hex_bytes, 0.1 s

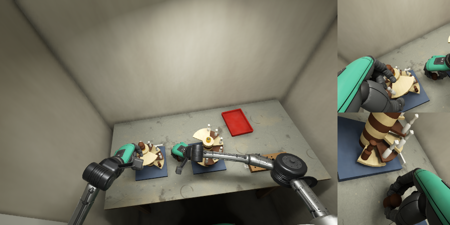R -46 861 350, 0 100 0, -73 0 68, 19, tips 15 29 124, 24 63 125, 6 63 125, -10 40 62, -21 40 56. L -181 606 245, 26 97 3, 11 0 -99, 20, tips 15 -22 124, 15 -71 125, 6 -43 74, -10 -41 66, -21 -39 59. Base. Camera 1741, -9 79 61, 99 12 0

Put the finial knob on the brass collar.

7DE7AA72280F7EC73BF4B8008008007F77EC8068008008008008017ED800800800800800800800800800CB5800800800800800800800800800800800800800800800800800800
